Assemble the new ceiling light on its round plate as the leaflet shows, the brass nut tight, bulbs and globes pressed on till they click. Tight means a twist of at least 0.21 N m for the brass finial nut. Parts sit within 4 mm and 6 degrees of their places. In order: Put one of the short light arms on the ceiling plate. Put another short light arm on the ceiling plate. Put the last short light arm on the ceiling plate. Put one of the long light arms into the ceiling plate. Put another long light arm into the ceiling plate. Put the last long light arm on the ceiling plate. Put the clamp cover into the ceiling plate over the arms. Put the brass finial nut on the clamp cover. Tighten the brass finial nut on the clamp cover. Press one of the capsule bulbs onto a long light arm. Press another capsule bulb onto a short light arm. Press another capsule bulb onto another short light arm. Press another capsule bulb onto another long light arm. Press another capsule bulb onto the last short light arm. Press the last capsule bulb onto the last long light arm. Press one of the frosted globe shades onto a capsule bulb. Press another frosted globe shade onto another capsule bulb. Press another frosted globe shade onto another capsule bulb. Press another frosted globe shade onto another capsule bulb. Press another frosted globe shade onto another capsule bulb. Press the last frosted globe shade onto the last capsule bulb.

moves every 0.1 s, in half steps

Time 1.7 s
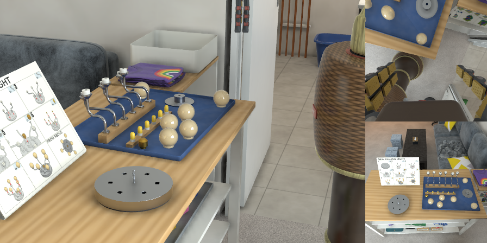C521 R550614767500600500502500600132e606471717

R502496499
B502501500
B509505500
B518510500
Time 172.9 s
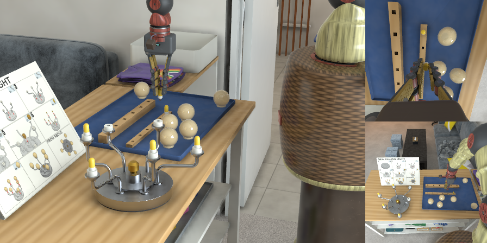C521 R483650712499600501597501475011e543498693

R504422405498484499500
R506432399498482499500
R504436397498478499500
R506438393499478498500
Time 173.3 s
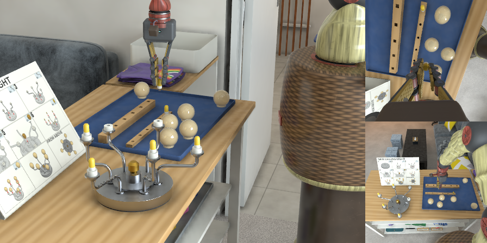C521 R484635690499600501600501490011e551487680

R506440393499478498500
R505440395498476499500
R505440395498476499500
R505440395498478499500
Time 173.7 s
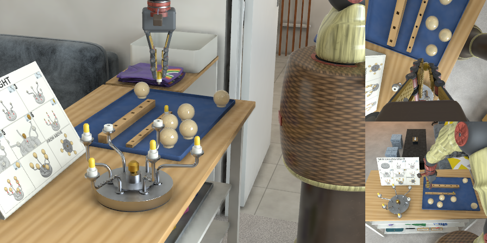C521 R485623667499600501600501507011e559479668

R505440395498478499500
R504444392498476499500
R504450390498478499500
R505464389499480498500
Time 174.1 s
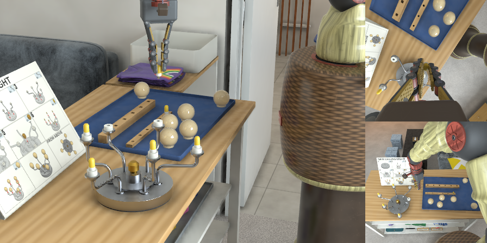C521 R486611643499600501597501523011e565474658

R504478390498480499500
R504512405496484499500
R503542428496486499500
R502576461498488499500
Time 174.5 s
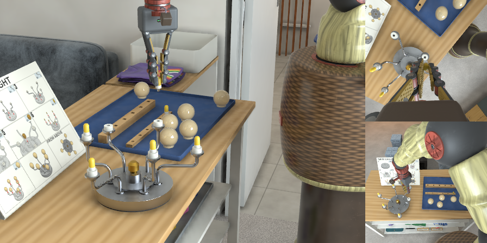C521 R486616624500600501594500535011e563477649

R500592485498490501500
R502582499498492501500
R503556503
R503526503
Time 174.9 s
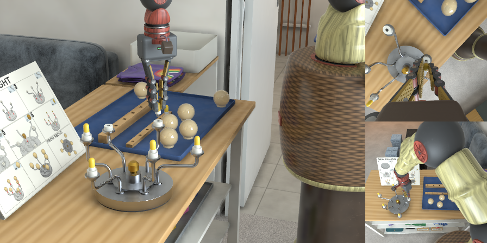C521 R486632623500600500592500539011e554485646

R506506502
R504498501
hold
hold
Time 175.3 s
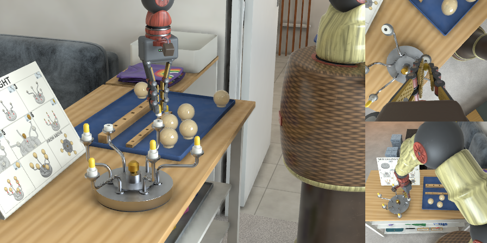C521 R487633623500600500592500539011e554485646

hold
R503496505
hold
hold
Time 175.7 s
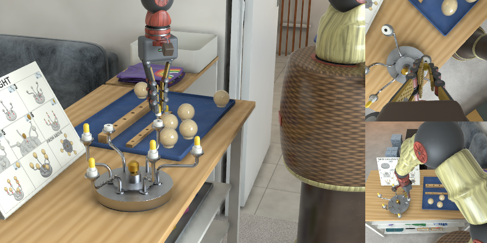C521 R486633623500600500592500539011e554485646

hold
hold
R501502504
R501506504
R501508504499500502500
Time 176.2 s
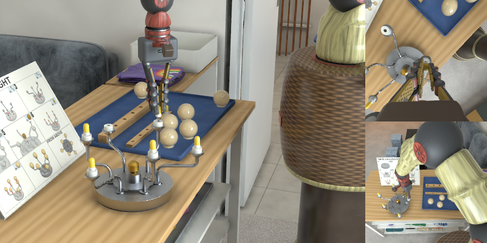C521 R486634624500600500592500539011e553486646

R501508502
R504510501
R502512501
R503516503
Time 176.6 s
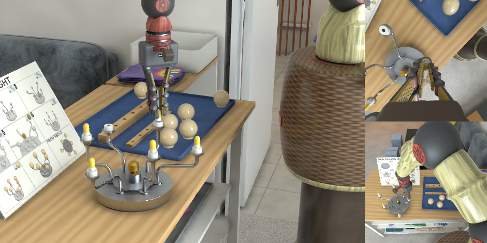C521 R486637624499600500592501539011e552488645

R505520504
R507528504
R507534504
R507534504
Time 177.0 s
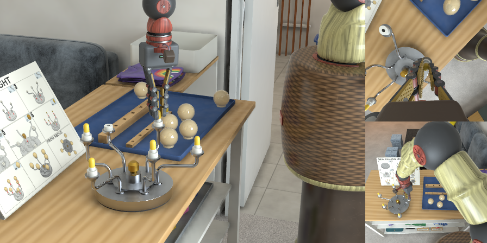C521 R486637624498600500592502539011e551488645

R507532504
R505520504
R504508501
R503498503
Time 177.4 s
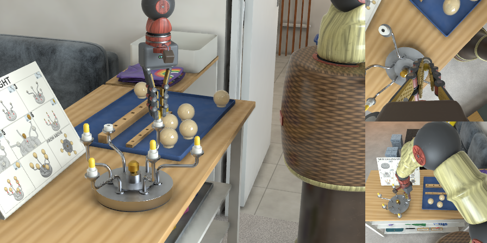C521 R486637624499600500592501539011e551488645

R503492503
R503490503
hold
hold
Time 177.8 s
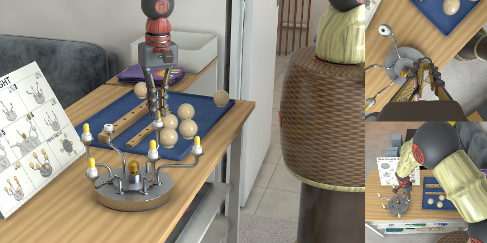C521 R486637624499600500592501539011e552488645

R503492503500500500519
hold
hold
R503488503
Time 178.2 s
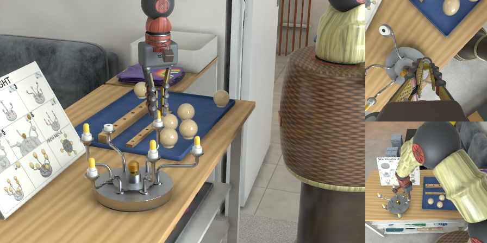C521 R486636624499600500592501539018e552487646

R503472503
R503450505
R502438520500504500500
R506442544500508500500
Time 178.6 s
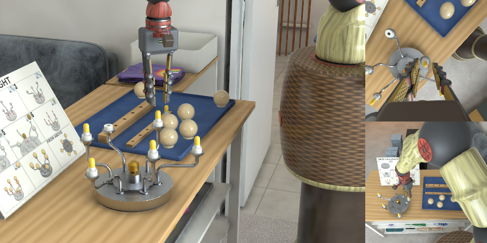C521 R486626626499600500593501537030e557482648

R504464576500512500500
R504488604501516498500
R504512616501520498500
R500522617500522500500
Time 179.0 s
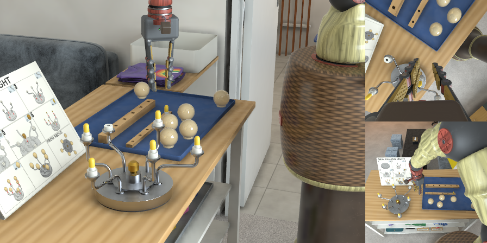C521 R487625649499600499597501525030e559479658

R504526616500524500500
R506526617502524501500
R508528617502526501500
R505528619502526501500
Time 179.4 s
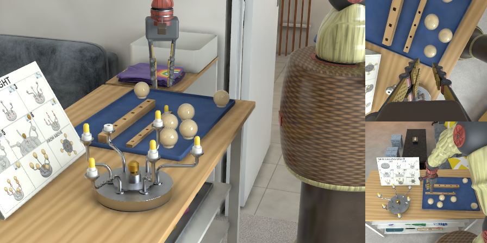C521 R487631674499600499600501506030e556482669

R504528618502526499500
R504528618502528499500
R504528618502528501500
R504528618502526501500
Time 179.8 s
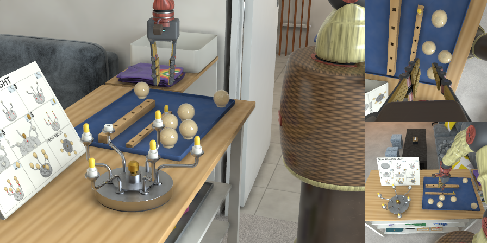C521 R487638699500600499599500486030e552486682

R506530617502524501500
R505534614504524501500
R504544610504522501500
R502556603502520501500
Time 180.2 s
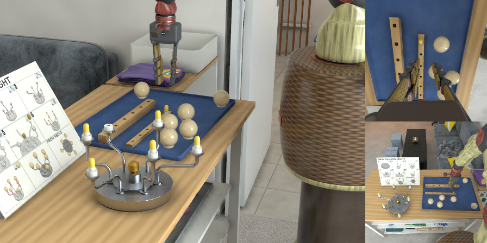C521 R488647724500600499595500469030e548494696

R502572582502518501500
R503580559502514501500
R503572530502508501500
R501552509504504501500
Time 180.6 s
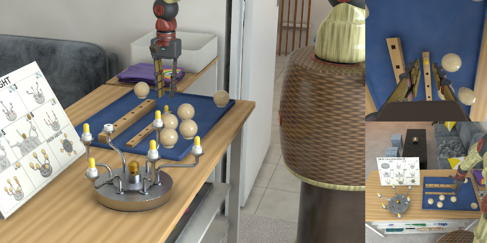C521 R488663736500600499592499461030e542507707

R501526496
hold
hold
hold
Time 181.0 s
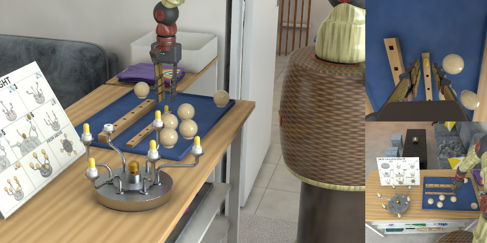C521 R488665735500600500592500460030e541509707

R502498501
hold
R501498496
R502496494
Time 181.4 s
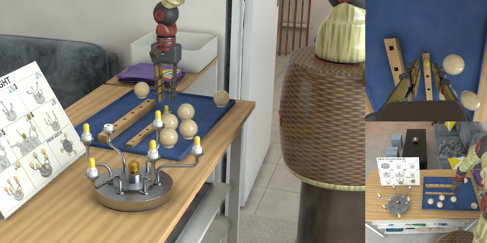C521 R488665735500600500592500460030e541509707

hold
hold
hold
R503514497
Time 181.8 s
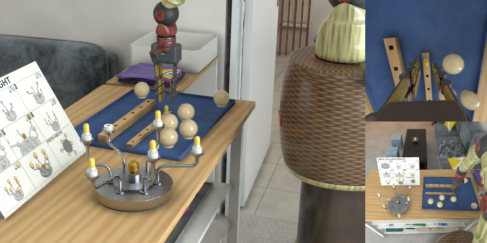C521 R488665735500600500592500460030e541509707

R503528497
R501534496
R501526498
R503514497
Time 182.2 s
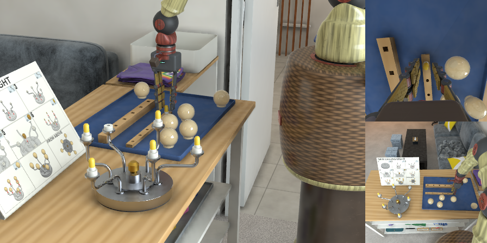C521 R488673735500600500592500460030e538514708

hold
hold
hold
R502498499
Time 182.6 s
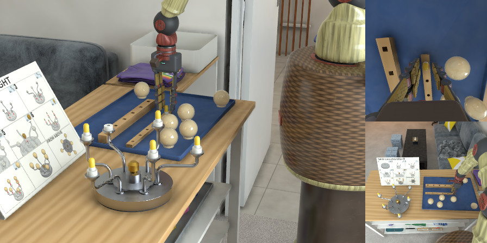C521 R488673735500600500592500460030e538515708

hold
R503498497
R503496497
hold
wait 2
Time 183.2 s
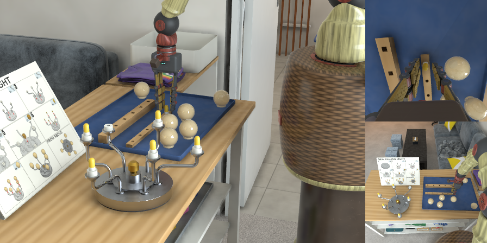C521 R488673735500600500592500460030e538515708

R501498498500500500470
hold
R502498499
hold
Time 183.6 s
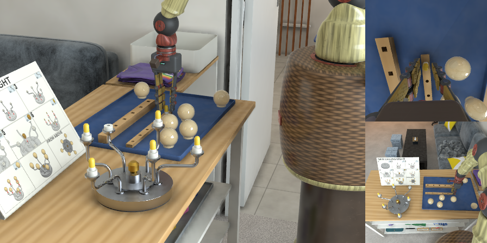C521 R488673735500600500592500460025e538515709

hold
hold
hold
R501494498
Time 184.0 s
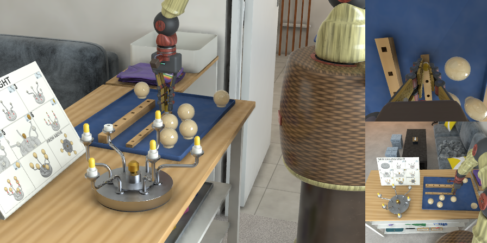C521 R488673735500600500592500460012e538515709

R501480498
R501462496
R501440490500498500500
R496422478500494500500
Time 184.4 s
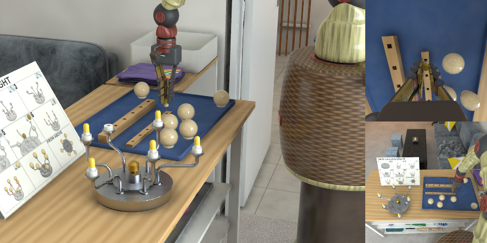C521 R488666734500600500592500461011e541510707

R485410454500490500500
R478410428501488498500
R471420410499484498500
R467432402498482499500
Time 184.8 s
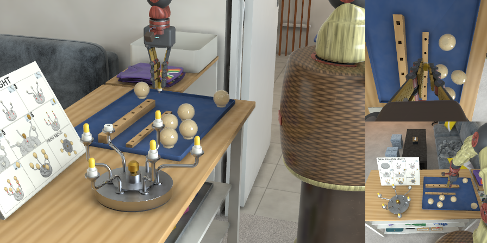C521 R482646718500600501596501471011e545497695

R466440398498482499500
R465444395498482499500
R466448391498480499500
R464448391498478499500
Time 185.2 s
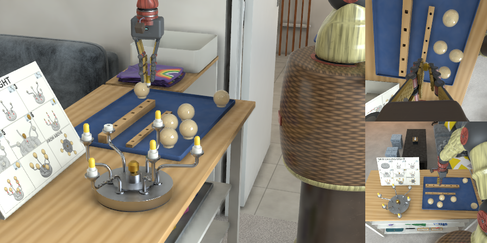C521 R474635695500600501599500486011e546490682

R464448393498478499500
R464450393498480499500
R464450393498480499500
R463450395498478501500
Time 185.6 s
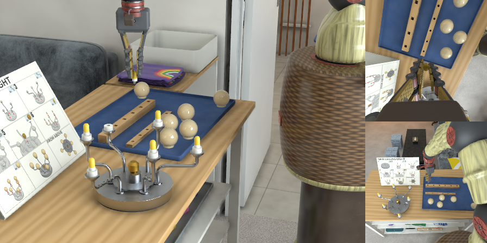C521 R466624671500600501600500501011e547487670

R464454393498478501500
R464458393498480499500
R464472391498482499500
R462486392498482501500
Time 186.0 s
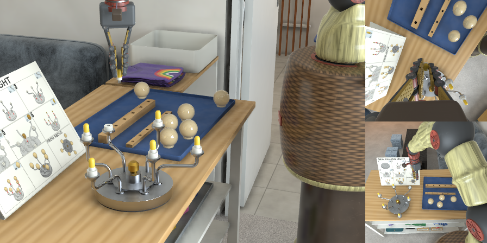C521 R458617647500600501599500516011e545487659

R468516407498484499500
R474546427498486501500
R488580459498488501500
R496594486499490502500
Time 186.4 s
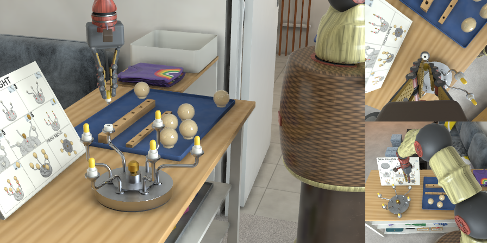C521 R453629633501600501596499527011e537496651

R502582501
R503556503
R505526504
R505508504
